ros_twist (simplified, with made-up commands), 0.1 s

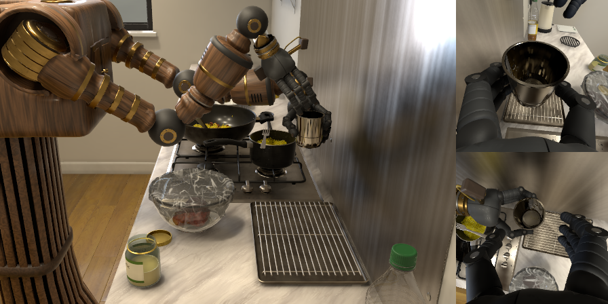R 685 -113 337, 53 15 -84, 26 -97 -1, 93, tips 0 -56 145, 23 54 147, 0 55 147, -23 55 146. L 729 -95 239, 4 -93 -37, -100 -5 0, 63, tips 0 42 145, 23 -36 147, 0 -39 146, -23 -38 147. Camera 496 -1295 647, 1 93 -36, 100 -1 1

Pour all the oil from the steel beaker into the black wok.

right_twist: {linear: {x: 0.000, y: 0.000, z: 0.000}, angular: {x: 0.00, y: 0.00, z: 0.00}}
right_gripper: {position: 0.094}
right_thumb: {thumb_x: 0.000, thumb_y: 0.000, thumb_z: 0.000}
right_index: {index_x: 0.000, index_y: 0.000, index_z: 0.000}
right_middle: {middle_x: 0.000, middle_y: 0.000, middle_z: 0.000}
right_ring: {ring_x: 0.000, ring_y: 0.000, ring_z: 0.000}
left_twist: {linear: {x: 0.000, y: 0.000, z: 0.000}, angular: {x: 0.00, y: 0.00, z: 0.00}}
left_gripper: {position: 0.048}
left_thumb: {thumb_x: 0.000, thumb_y: 0.000, thumb_z: 0.000}
left_index: {index_x: 0.000, index_y: 0.000, index_z: 0.000}
left_middle: {middle_x: 0.000, middle_y: 0.000, middle_z: 0.000}
left_ring: {ring_x: 0.000, ring_y: 0.000, ring_z: 0.000}
